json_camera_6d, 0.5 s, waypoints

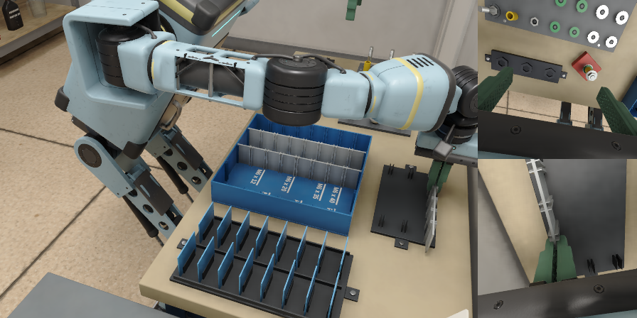R 389 51 904, -1 80 60, -94 -22 27, 2. L 294 -386 1160, -1 80 60, -34 57 -75, 110. Base. Camera 631, 0 -80 -60
{"right": {"position": [0.389, 0.051, 0.904], "rotation": [-0.349, 0.555, -0.755, -0.937, -0.218, 0.273], "gripper": 0.002}, "left": {"position": [0.294, -0.386, 1.160], "rotation": [0.939, 0.214, -0.269, -0.343, 0.565, -0.750], "gripper": 0.110}, "base": [0.000, 0.000, 0.000]}

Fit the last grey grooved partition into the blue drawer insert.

{"right": {"position": [0.386, 0.005, 0.870], "rotation": [-0.348, 0.555, -0.755, -0.937, -0.218, 0.273], "gripper": 0.000}, "left": {"position": [0.294, -0.386, 1.159], "rotation": [0.939, 0.209, -0.272, -0.343, 0.563, -0.752], "gripper": 0.110}, "base": [0.000, 0.000, 0.000]}
